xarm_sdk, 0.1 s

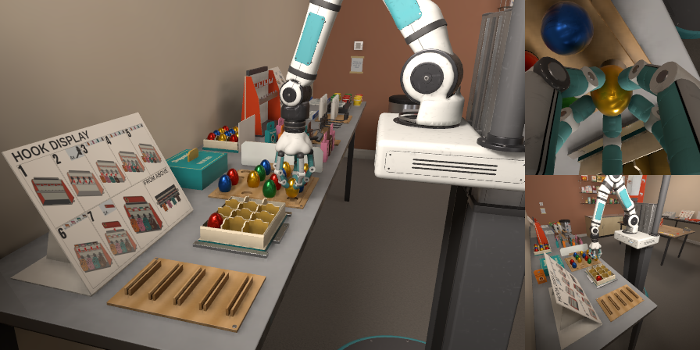R 387 -90 65, 0 0 -100, 2 100 0, 30, tips 0 -24 147, 21 -7 147, 13 18 147, -14 18 147, -22 -7 146. Base. Camera 170 1031 467, 25 -91 -32, -96 -27 1
arm.set_servo_cartesian([386.9, -89.6, 65.0, -179.8, -0.1, 178.8])
arm.set_gripper_position(163)
arm.move_thumb(0.0, -24.1, 146.7)
arm.move_index(21.0, -7.1, 147.0)
arm.move_middle(13.2, 17.9, 146.9)
arm.move_ring(-13.9, 18.5, 146.5)
arm.move_little(-22.4, -7.4, 146.4)
base.move(0.0, 0.0, 0.0)

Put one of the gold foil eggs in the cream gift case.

arm.set_servo_cartesian([389.1, -81.2, 97.5, -179.8, -0.2, 178.8])
arm.set_gripper_position(76)
arm.move_thumb(0.0, -15.6, 142.2)
arm.move_index(8.2, -3.2, 140.2)
arm.move_middle(5.4, 7.1, 140.1)
arm.move_ring(-5.9, 8.8, 140.7)
arm.move_little(-9.9, -3.4, 140.5)
